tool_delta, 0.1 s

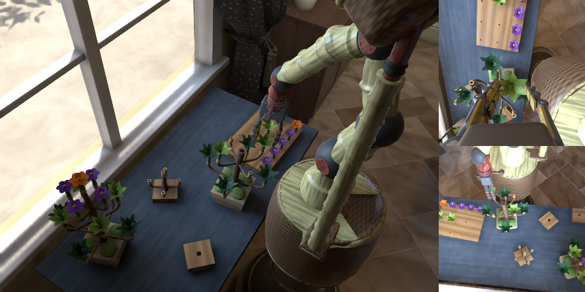R 198 1066 980, -10 99 -4, 91 8 -41, 59. Base. Camera 1390, 2 75 66, 100 -3 0

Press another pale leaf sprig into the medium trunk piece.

R498501509500499500482 B500500500
